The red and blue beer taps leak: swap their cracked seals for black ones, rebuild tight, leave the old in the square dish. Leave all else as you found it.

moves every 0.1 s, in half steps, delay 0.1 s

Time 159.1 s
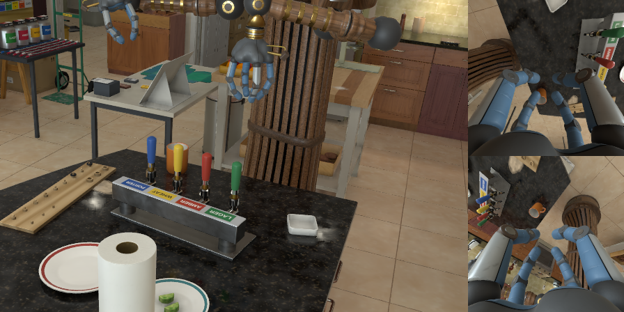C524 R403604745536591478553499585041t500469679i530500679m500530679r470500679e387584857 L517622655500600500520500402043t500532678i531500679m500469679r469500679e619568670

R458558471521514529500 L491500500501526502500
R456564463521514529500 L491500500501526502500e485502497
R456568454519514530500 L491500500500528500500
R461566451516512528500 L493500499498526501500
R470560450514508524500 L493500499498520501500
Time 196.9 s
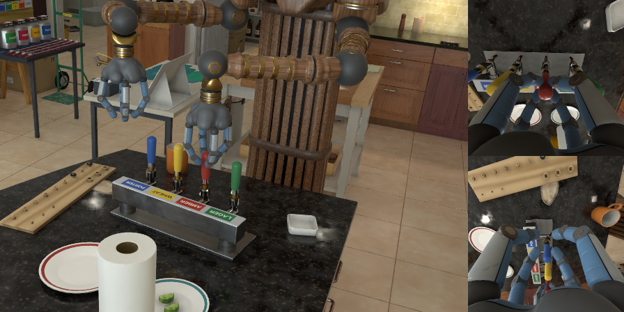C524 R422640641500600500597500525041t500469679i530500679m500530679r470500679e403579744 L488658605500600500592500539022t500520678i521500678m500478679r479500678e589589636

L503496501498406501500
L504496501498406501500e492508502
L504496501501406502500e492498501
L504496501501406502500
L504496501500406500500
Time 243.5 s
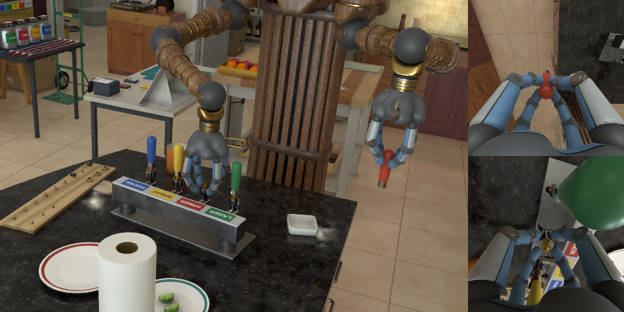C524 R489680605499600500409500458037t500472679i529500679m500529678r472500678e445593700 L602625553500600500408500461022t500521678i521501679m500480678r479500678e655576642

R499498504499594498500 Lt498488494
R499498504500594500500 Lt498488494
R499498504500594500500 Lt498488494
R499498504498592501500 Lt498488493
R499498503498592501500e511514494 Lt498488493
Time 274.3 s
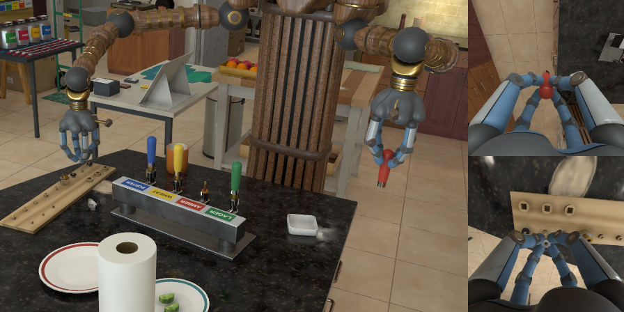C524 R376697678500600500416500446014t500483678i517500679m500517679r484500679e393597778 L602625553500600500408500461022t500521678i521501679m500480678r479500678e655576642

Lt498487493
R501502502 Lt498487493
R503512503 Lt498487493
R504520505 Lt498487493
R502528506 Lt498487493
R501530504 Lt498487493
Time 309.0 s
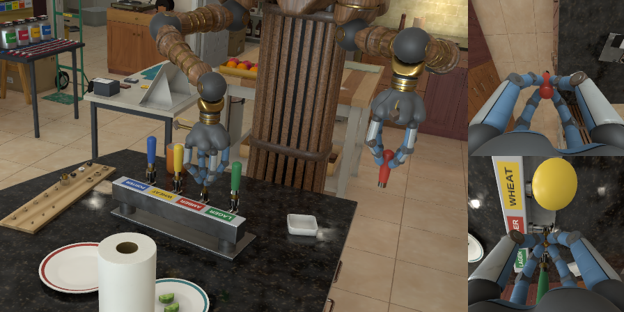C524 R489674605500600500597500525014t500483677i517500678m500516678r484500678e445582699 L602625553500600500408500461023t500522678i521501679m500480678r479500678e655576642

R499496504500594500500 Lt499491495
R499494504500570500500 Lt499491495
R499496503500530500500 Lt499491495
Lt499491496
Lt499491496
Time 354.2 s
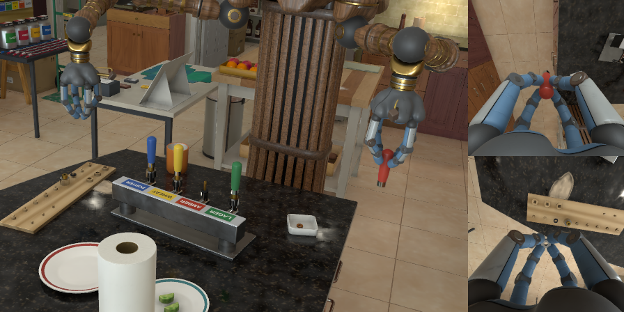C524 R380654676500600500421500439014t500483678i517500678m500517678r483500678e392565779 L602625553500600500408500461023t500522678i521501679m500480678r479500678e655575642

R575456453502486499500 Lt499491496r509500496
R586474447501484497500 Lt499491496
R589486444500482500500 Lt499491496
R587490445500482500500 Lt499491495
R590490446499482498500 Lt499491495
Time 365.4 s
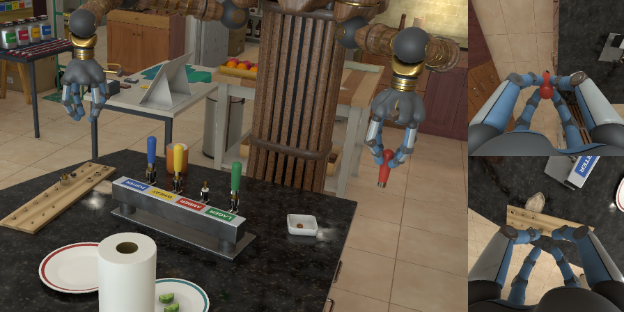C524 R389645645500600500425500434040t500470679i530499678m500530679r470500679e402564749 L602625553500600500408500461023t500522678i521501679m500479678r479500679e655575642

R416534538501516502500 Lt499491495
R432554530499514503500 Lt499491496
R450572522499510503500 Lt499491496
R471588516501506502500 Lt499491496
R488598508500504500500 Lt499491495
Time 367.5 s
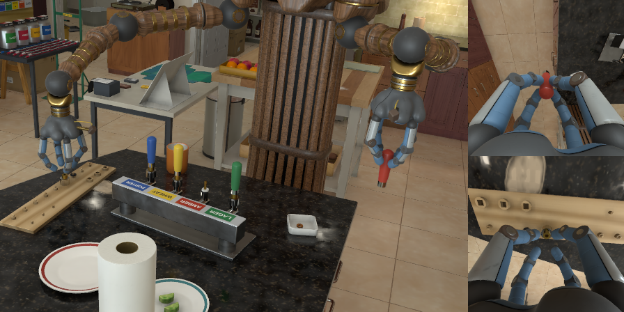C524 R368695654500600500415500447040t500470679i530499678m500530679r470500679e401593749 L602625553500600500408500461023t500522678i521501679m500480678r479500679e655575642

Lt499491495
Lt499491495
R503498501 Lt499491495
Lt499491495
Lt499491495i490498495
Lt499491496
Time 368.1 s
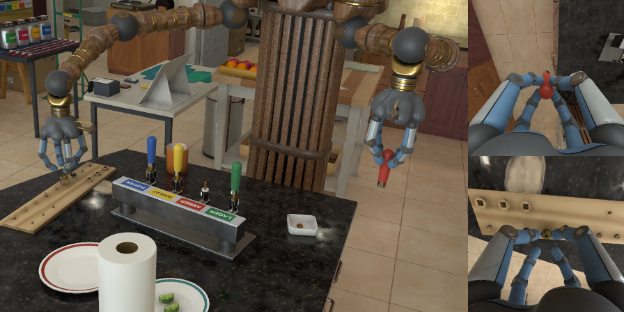C524 R369695653500600500415500447040t500470679i530499678m500530679r470500679e401593749 L602625553500600500408500461023t500522678i521501679m500479678r479500679e655575642

Lt499491496
Lt499491496i490499495
R504506501 Lt499491495
R506516500 Lt499491495
R504528501 Lt499491495
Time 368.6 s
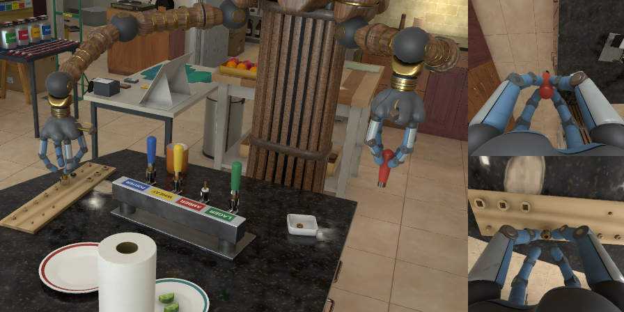C524 R369696653500600500415501447040t500470679i530499678m500530679r470500679e401594749 L602625553500600500408500461022t500522678i521501679m500479678r479500679e655575642

R503536501 Lt499491495
R501536504 Lt499491495
R499530504 Lt499491496
R501524504 Lt499491496
R503516501 Lt499491496
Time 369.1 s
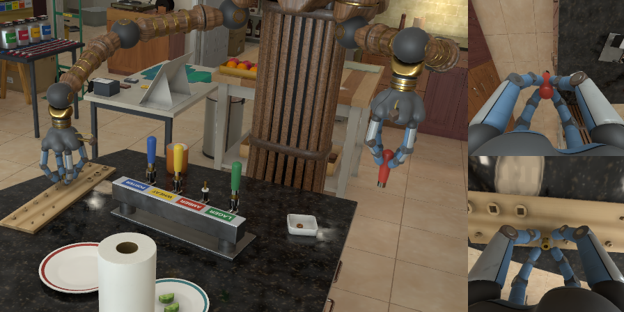C524 R369705653501600501415501447040t500470679i530499678m500530679r470500679e403599746 L602625553500600500408500461023t500522678i521501679m500479678r479500679e655575642

R501506502 Lt499491495
Lt499491495
Lt499491495
Lt499491495
Rt500502500m500499500r502500500 Lt499491495
Rt500505500i496501501m500495500r505500500 Lt499491495
R501496504r505500500 Lt499491496
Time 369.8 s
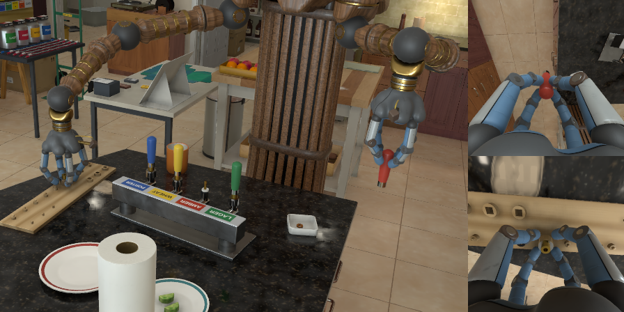C524 R369707653500600500415500447040t500471679i530499678m500530679r471500679e404601746 L602625553500600500408500461022t500522678i521501679m500479678r479500679e655575642

R501494504t500505500i496500500m500495500r505500500 Lt499491496
Rt500505500i494500500m500495500r506500500 Lt499491496
R501496504498500501500t500505500i494500500m500495500r506500500 Lt499491495
Rt500500499m500499500r501500500 Lt499491495
R501496504t500503498i496500497m500495497r506500497 Lt499491495
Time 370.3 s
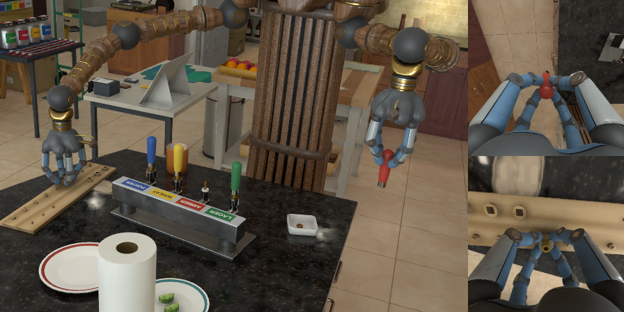C524 R369706653500600500415500447028t500477680i524500680m500525680r476500680e403600747 L602625553500600500408500461023t500522678i521501679m500479678r479500679e655575642

Rt500508496i489500494m500488494r512500493 Lt499491495
R501496502t500512494i484500490m500482490r519500489 Lt499491496
Rt500513494i482500490m500481490r520500489 Lt499491496
R501488502 Lt499491496
R501480504 Lt499491495
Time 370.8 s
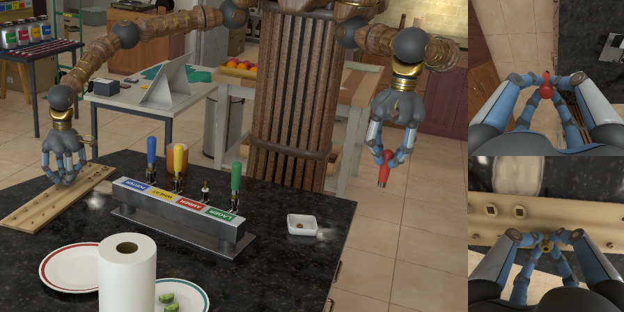C524 R369706653500600500415500447025t500478679i522500678m500523679r478500679e403600747 L602625553500600500408500461023t500522679i521501679m500479678r479500679e655575642

R501472504500510500500 Lt499491495
R501466504500522500500m499482491 Lt499491495
R501450502500526500500 Lt499491495
R501430502500526500500 Lt499491495
R501410504500528500500 Lt499491496
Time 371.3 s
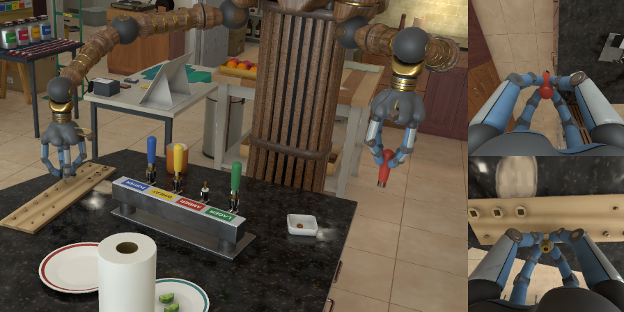C524 R369698653500600500409500459025t500478679i522500678m500523679r478500679e401595749 L602625553500600500408500461022t500522678i521501679m500479678r479500679e655575642

R503398503500528500500 Lt499491496
R503390501500528500500 Lt499491496
R503388501499528498500 Lt499491495
R508390499499526498500 Lt499491495
R516394497502524499500 Lt499491495
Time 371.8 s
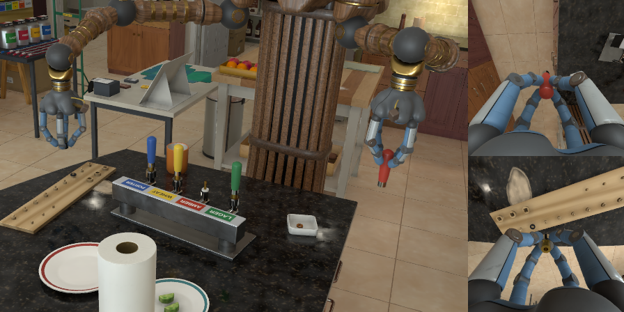C524 R369670653499600499401499485025t500478679i522500678m500523679r478500679e399579753 L602625553500600500408500461023t500522679i521501679m500479678r479500679e655575642

R534406489502520499500 Lt499491495
R556422480499518498500 Lt499491495
R577446473500514500500 Lt499491496
R592466466500510500500 Lt499491496
R601480461499508498500e523482455 Lt499491496
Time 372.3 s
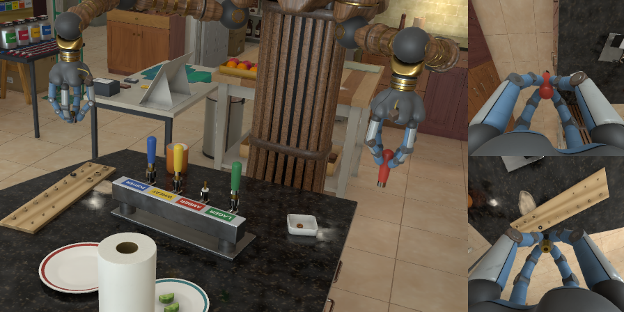C524 R381648648499600500400499503025t500479679i522500678m500523679r478500679e400565752 L602625553500600500408500461022t500522678i521501679m500479678r479500679e655575642

R601486461499508498500 Lt499491495
R602490463500510500500 Lt499491495
R602492463500510500500 Lt499491495
R602490463499508498500 Lt499491495
R602490463499508498500 Lt499491496
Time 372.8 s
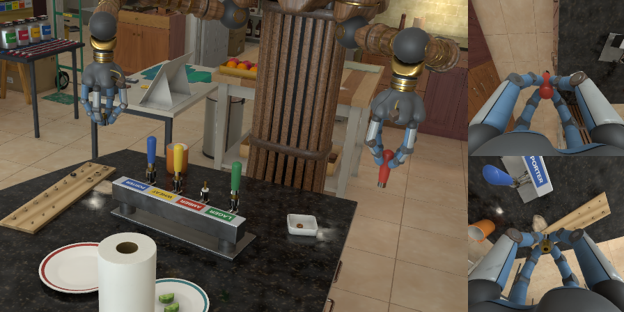C524 R409644637499600500401499513025t500478679i522500678m500523679r478500679e406559742 L602625553500600500408500461022t500522678i521501679m500479678r479500679e655575642

R602492463500508500500t500512493i483500491r519499490 Lt499491496
R602492463500508500500 Lt499491496
R602490463499508498500 Lt499491495
R602490463499508498500 Lt499491495
R600490464499510498500 Lt499491495
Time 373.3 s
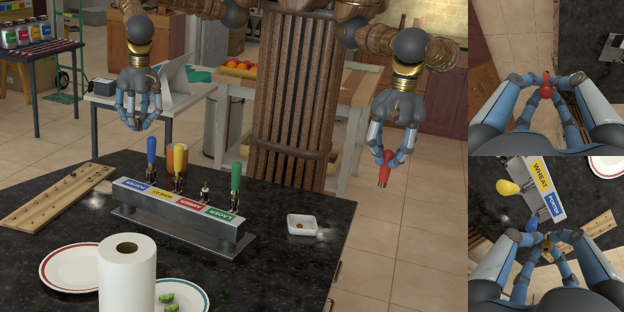C524 R438642626500600500402500520025t500479678i522500678m500523679r478500679e416558728 L602625553500600500408500461023t500522679i521501679m500479678r479500679e655575642

R600490464497510499500 Lt499491495
R600490464498508501500 Lt499491495
R600492464500508500500 Lt499491496
R599496462499508498500 Lt499491496
R600502464497508499500 Lt499491496
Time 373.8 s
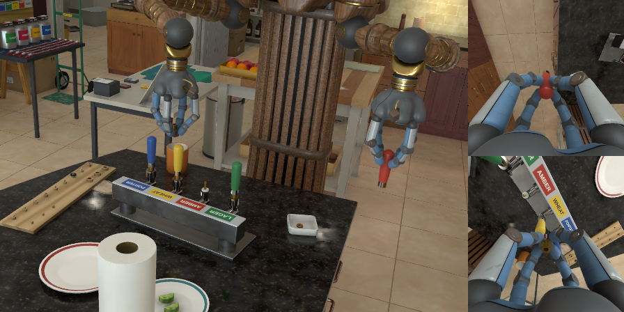C524 R466640615500600500404500529025t500479678i522500678m500523679r478500679e430557713 L602625553500600500408500461022t500522678i521501679m500479678r479500679e655575642

R587520470498512501500 Lt499491495
R572542475498514501500 Lt499491495
R548562485498518501500
R525574492497522499500
R508568499499526498500
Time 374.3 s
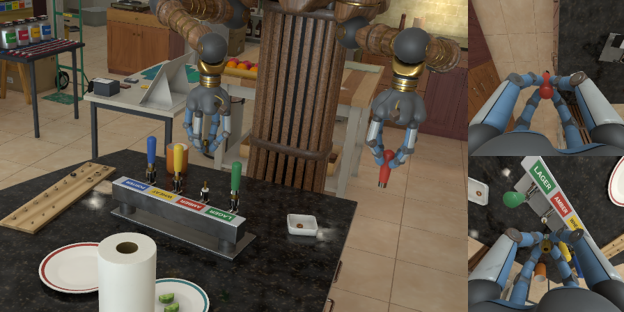C524 R488649606499600500409499541025t500479678i522500678m500523679r478500679e445563701 L602625553500600500408500461022t500522678i521501679m500479678r479500679e655575642

R501550504499526498500
R499530504498516501500
R499514504498506501500
R502504506
R499500504
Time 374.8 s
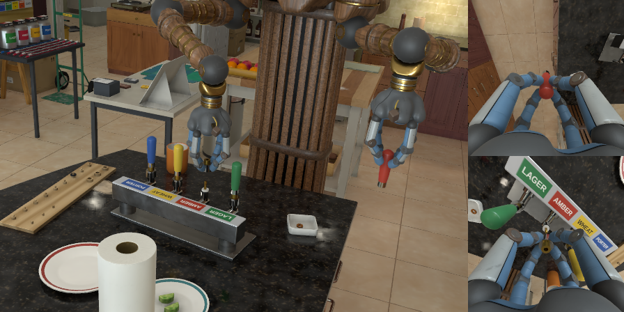C524 R489662605500600500417500556025t500479678i522500678m500523679r478500679e446570699 L602625553500600500408500461022t500522678i521501679m500479678r479500679e655575642

hold
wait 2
R499498504
R499498504t500512494m498481490
hold
hold
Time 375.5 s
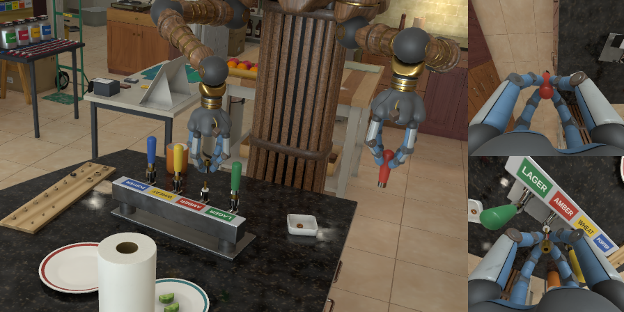C524 R489663605500600500417500556025t500479678i522500678m500523679r478500679e446570700 L602625553500600500408500461022t500522678i521501679m500479678r479500679e655575642

hold
hold
R497498505
hold
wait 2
R497506503
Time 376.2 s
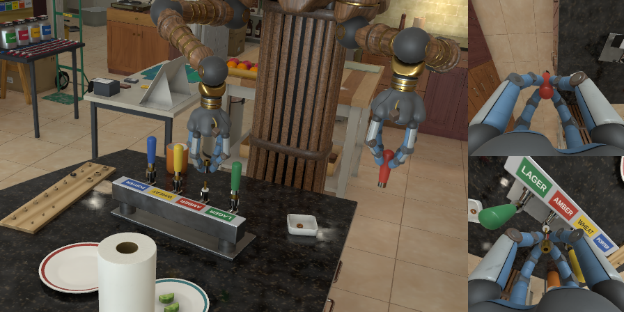C524 R489663605500600500417500556025t500478678i522500678m499523679r477500679e446570700 L602625553500600500408500461022t500522678i521501679m500479678r479500679e655575642

R496516501
R499528503
R499534503
R499534503
R497530503
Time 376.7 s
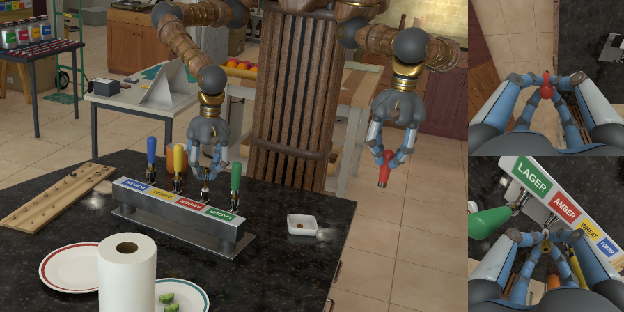C524 R489670605500600500417500556025t500478678i522500678m499523679r477500679e446573699 L602625553500600500408500461022t500522678i521501679m500479678r479500679e655575642

R497522505
R499514504
R499510504
R499508504m500482490
R499504504
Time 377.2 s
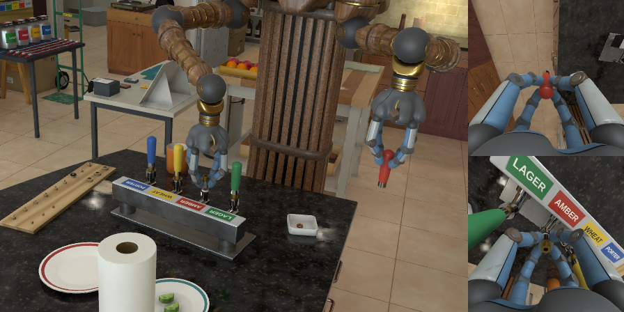C524 R489675605500600500417500556025t500478678i522500678m499523679r478500679e447577699 L602625553500600500408500461022t500522678i521501679m500479678r479500679e655575642

hold
hold
R499498503
R499496503500494500500
R499498504500462500500e506526494
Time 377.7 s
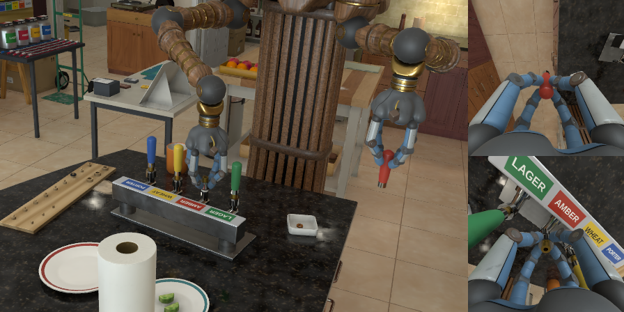C524 R489676605500600500417500556025t500478678i522500678m500523679r478500679e447578698 L602625553500600500408500461022t500522678i521501679m500479678r479500679e655575642

R501500504500426500500
R499502504500410500500
R499500504500408500500
R499502504500408500500
R499502504500408500500
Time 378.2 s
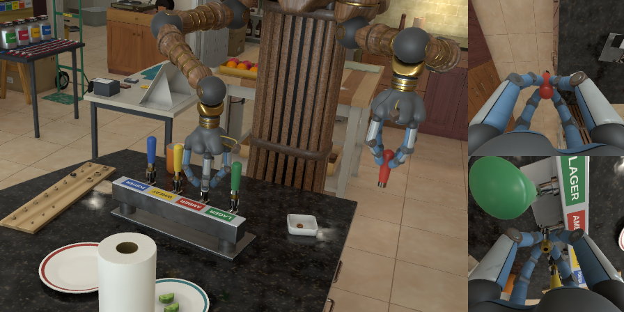C524 R489677605500600500401500486025t500478678i522500678m500523679r478500679e446581699 L602625553500600500408500461022t500522678i521501679m500479678r479500679e655575642

R499500504500410500500
R499500503500410500500
R499500503500408500500
R499502504500408500500
R499502504500408500500
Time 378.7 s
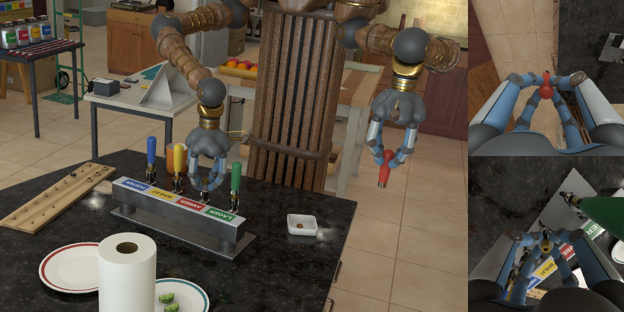C524 R489678605500600500448500415025t500478678i522500678m500523679r478500679e446583699 L602625553500600500408500461022t500522678i521501679m500479678r479500679e655575642

R499502504500408500500
R499502504500408500500
R501500504500420500500
R501498502500456500500t499512494i484499492m499482491
hold
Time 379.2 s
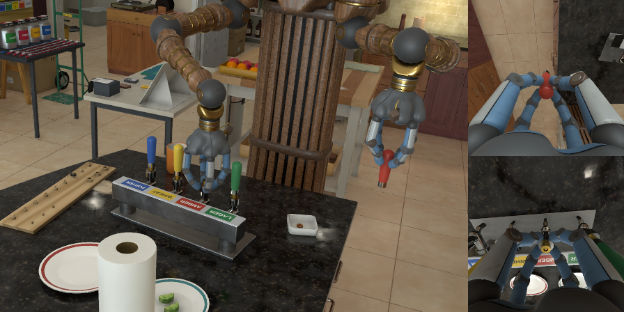C524 R489679605500600500525500403025t500478679i522500678m500523679r478500679e446585699 L602625553500600500408500461022t500522678i521501679m500479678r479500679e655575642

hold
R497498505500500500500
hold
R499496504
hold
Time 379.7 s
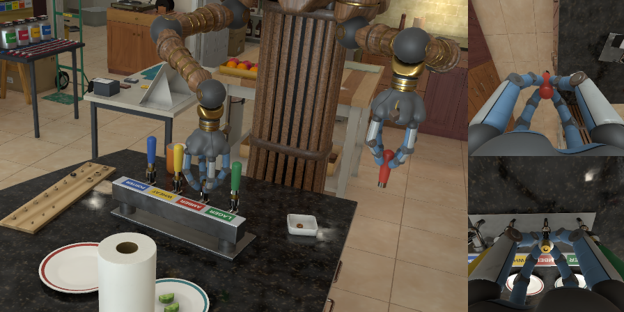C524 R489679605500600500527500404025t500478679i522500678m500523679r478500679e446585699 L602625553500600500408500461022t500522678i521501679m500479678r479500679e655575642

hold
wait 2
R499500503
R499504503
R499506504
R499506504500502500500
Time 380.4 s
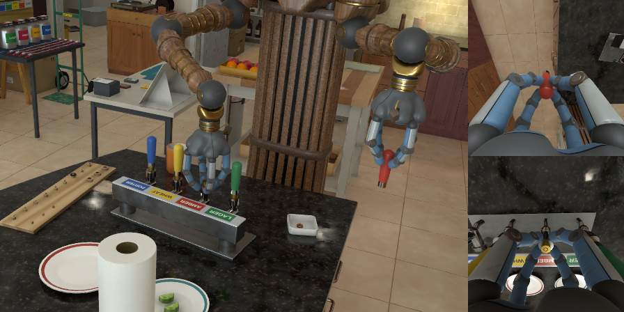C524 R489680605500600500526500404025t500478679i522500678m500523679r478500679e446585699 L602625553500600500408500461022t500522678i521501679m500479678r479500679e655575642

R499502504498522501500
R499502504498546501500
R499502504500568500500
R501500502499584498500
R501498502499592498500
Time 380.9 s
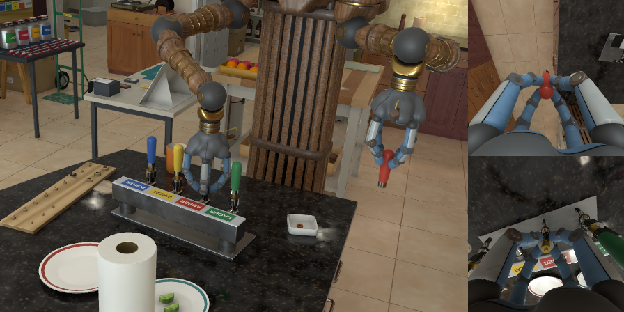C524 R489680605499600500486500401025t500478679i522500678m500523679r478500679e446586699 L602625553500600500408500461022t500522678i521501679m500479678r479500679e655575642

R499498504500592500500t499513493m500483491
R499498504498592501500
R499498504498592501500
R499498504497592499500
R501498502499594498500
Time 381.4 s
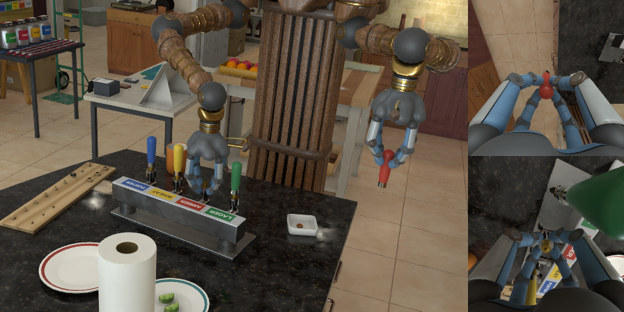C524 R489681605499600500415499448025t500478679i522499679m500523679r478500679e447584699 L602625553500600500408500461022t500522678i521501679m500479678r479500679e655575642

R501498502499594498500
R501498504498592501500
R499498504498592501500
R499498504498592501500
R499498504500592500500
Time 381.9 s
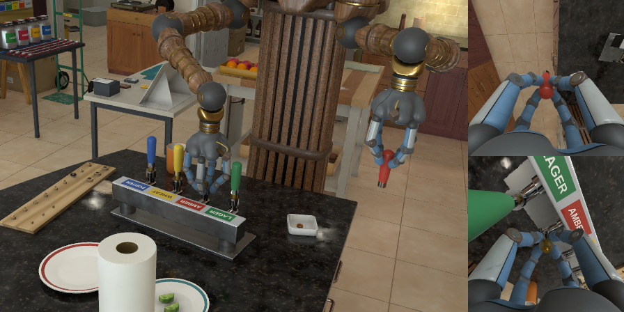C524 R489681605500600500406500534025t500478679i523499679m501523679r478500679e447583698 L602625553500600500408500461022t500522678i521501679m500479678r479500679e655575642

R499498503500592500500
R499498504498592501500t499513493i483501491m498483491r518498490
R499498504498592501500
R499498504498594501500 Lt499491496i491499496r509500496
R499498504498594501500 Lt499491496
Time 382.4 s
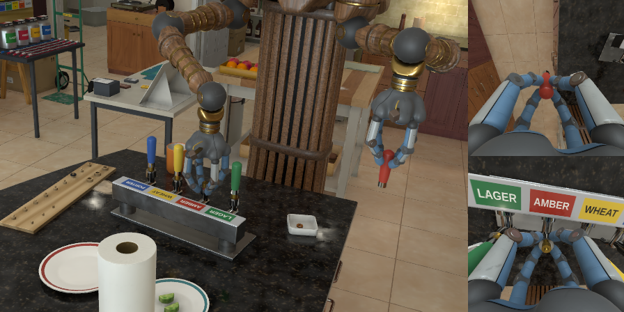C524 R489681605500600500467500594025t500478679i523500679m500523679r478500679e447582698 L602625553500600500408500461022t500522678i521501679m500479678r479500679e655575642

R499498504500592500500 Lt499491496
R499498504500592500500 Lt499491495
R501498504498592501500
R501498504498592501500e516492491 Le486500494
R499496504499592498500
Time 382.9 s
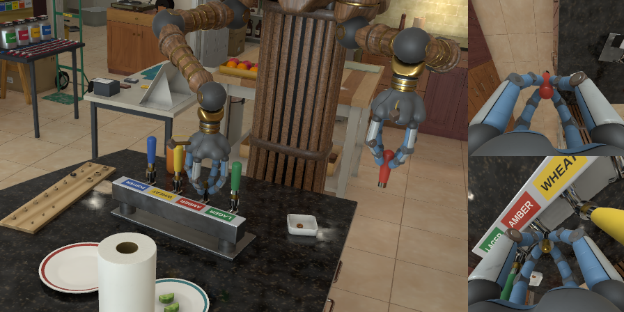C524 R489681605499600500553501585025t500478679i523500679m500523679r478500679e448580698 L602625553500600500408500461022t500522678i521501679m500479678r479500679e655575642

R501496504500592500500
R501496504500592500500
R501494504500592500500
R501492504500594500500
R501492504498594501500
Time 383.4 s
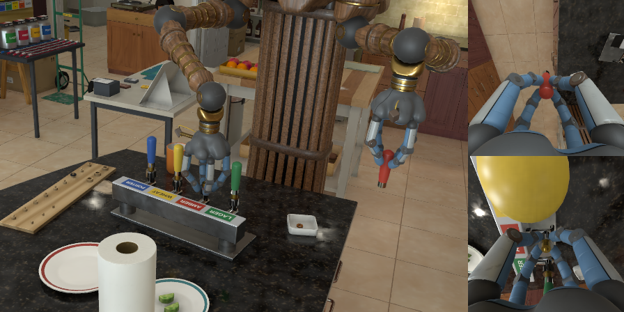C524 R489681605500600500599500513025t500478679i523499679m500522679r478499679e449577697 L602625553500600500408500461023t500522678i521501679m500479678r479500679e655575642

R501490504498592501500
R501488504499592498500
R501488504499580498500
R501488504500546500500
hold
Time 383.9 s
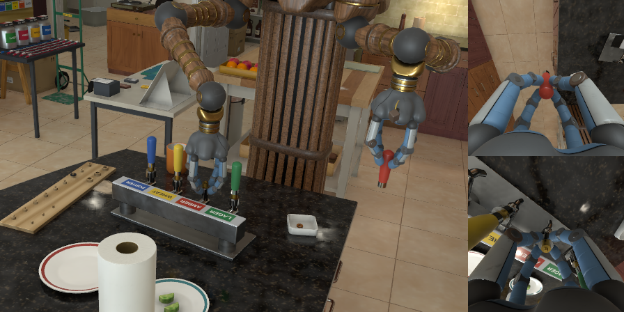C524 R489681605500600500578500437025t500478679i522500679m500523679r478499679e450573697 L602625553500600500408500461023t500522678i521501679m500479678r479500679e655575642

hold
R501488504500494500500t499512494i485501492m498485493r516499492
R501488504500492500500t500506498i493500497m499493497r508499497
R501488504500490500500t500499500i500499500m501500500r500500499
R501490502499484498500i501500500m501501500r499500500
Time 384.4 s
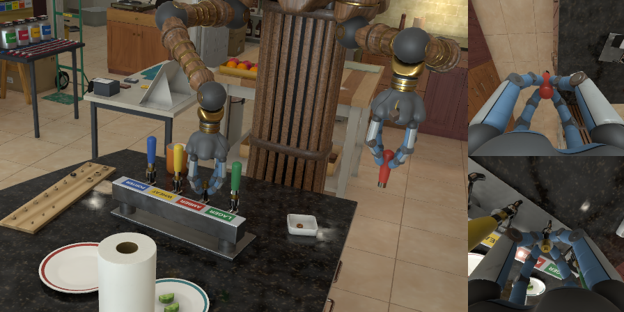C524 R489680605499600500578501438026t500477679i523500679m499523679r477499680e450573697 L602625553500600500408500461023t500522678i521501679m500479678r479500679e655575642

R501492502499468498500t500499499i502500499m501502499r499501499
R499494504498452501500t500499499i502500499m500502499r499501499
R499498504500430500500t500498499i504500500m500504500r497501499e497544499
R499500503500414500500t500497499r496501499e492562501
R495502504500408500500t500497499i503500500m500503500r497501500
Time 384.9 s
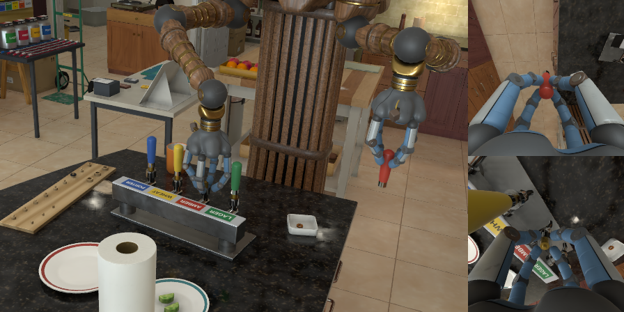C524 R490679605500600500598500480034t500473679i526500679m500526679r473499679e449576697 L602625553500600500408500461023t500522678i521501679m500479678r479500679e655575642

R497500503500406500500t500498500
R499498504500406500500i501500500
R500500506500406500500t500501500
R499498504500406500500t500501500
R499498503500408500500
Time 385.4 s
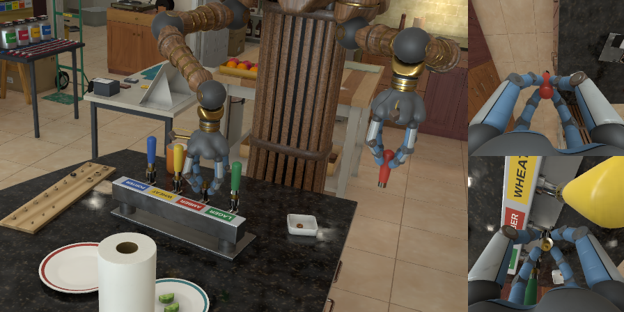C524 R489680605500600500576500565038t500471679i528500679m500528678r471500679e447582698 L602625553500600500408500461023t500522678i521501679m500479678r479500679e655575642

R499498503498408501500
R499498504498406501500
R497498505500406500500
R497498505500406500500
R499498503500406500500
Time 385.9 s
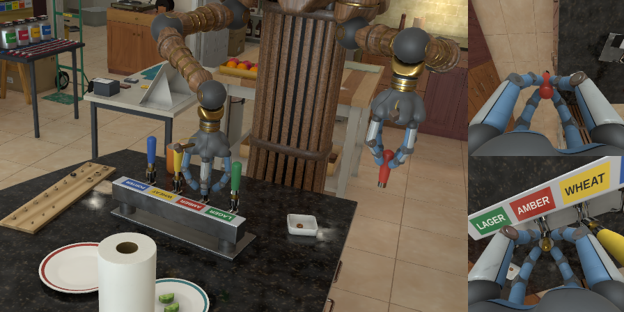C524 R489680605500600500497500600038t500471679i529500679m500528678r471500679e447583699 L602625553500600500408500461023t500522678i521501679m500479678r479500679e655575642

R499500503500406500500
R499500504500406500500
R499498504500408500500
R499498504500408500500
R499498504500406500500
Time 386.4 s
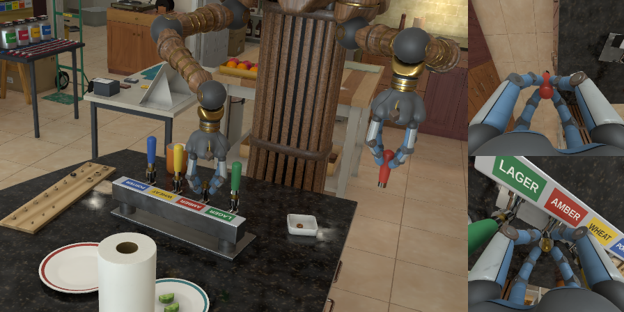C524 R489680605500600500420500560038t500471679i529500679m500528678r471500679e446585699 L602625553500600500408500461023t500522678i521501679m500479678r479500679e655575642

R499498503500406500500
R499498503500406500500
R499498504500406500500
R499498504500406500500
R499498503500406500500
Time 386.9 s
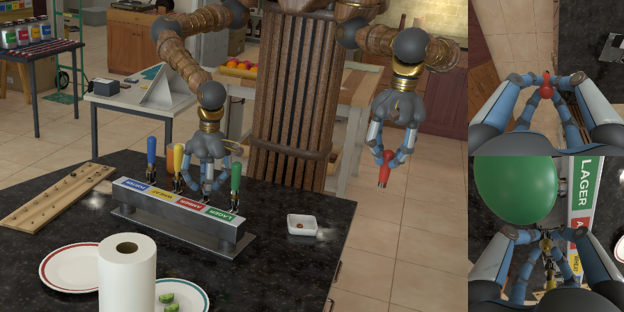C524 R489680605500600500404500474038t500471679i529500679m500528678r471500679e446586699 L602625553500600500408500461023t500522678i521501679m500479678r479500679e655575642

R499498503500406500500
R499498504500408500500
R499498504502408499500
R499500504502406499500
R501500504500406500500
